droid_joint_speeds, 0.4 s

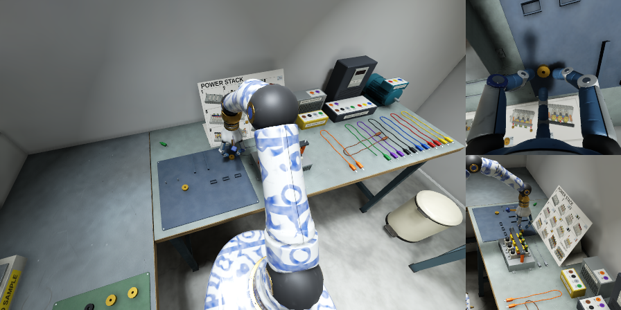R joints 1 40 5 88 -4 53 -49, 580 24 46, 0 0 -100, 59 81 0, 34, tips 0 -25 147, 22 13 147, -22 12 147. Torso joints 523. Base. Camera 17 135 690, 64 -13 -76, -20 -98 0

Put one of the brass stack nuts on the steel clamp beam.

[-0.01, 0.02, 0.00, 0.02, 0.00, -0.04, 0.01, 0.76, 0.000, 0.000, 0.000, 0.000, 0.000, 0.000, 0.000, 0.000, 0.000, 0.000, 0.000, 0.000, 0.000]
